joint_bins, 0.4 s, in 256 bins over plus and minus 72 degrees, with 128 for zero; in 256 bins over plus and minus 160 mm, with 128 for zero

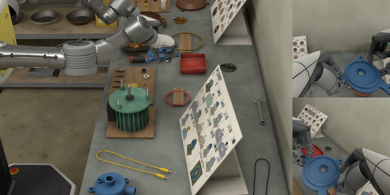R joints 90 33 -90 92 55 -47 80, 729 93 220, -1 21 -98, 94 33 6, 16, tips 15 28 135, 16 72 135, 7 47 76, -11 44 68. L joints 46 57 -47 119 35 -71 95, 689 204 215, 19 -41 -89, -94 -33 -5, 3, tips 16 -37 134, 17 -64 135, 7 -49 68, -11 -46 60. Torso joints 722. Base. Camera 782 -1569 1246, -7 80 -59, 100 5 -4

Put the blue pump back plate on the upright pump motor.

127 136 129 137 129 131 126 1 128 131 127 128 126 128 128 128 126 128 129 126 130 124 126 134 123 118 136 0 128 128 128 128 128 128 128 128 128 128 128 128 128 128 128 128
